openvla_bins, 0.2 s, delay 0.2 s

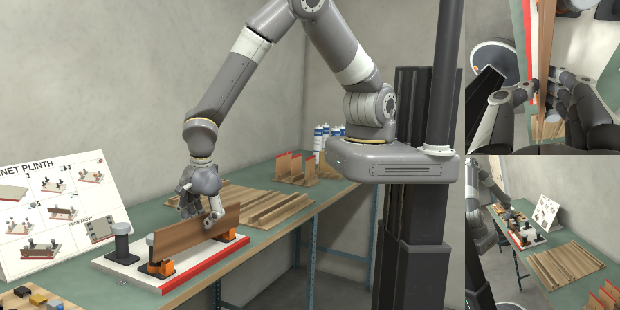R -84 184 1191, -2 91 40, -82 -24 52, 5, tips 0 -16 175, 30 11 178, 0 12 178, -30 13 178. Base. Camera 535, 1 -98 -20

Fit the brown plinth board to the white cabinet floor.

128 134 129 128 128 128 0 128 128 128 128 128 128 128 128 128 128 128 128 128 128 128
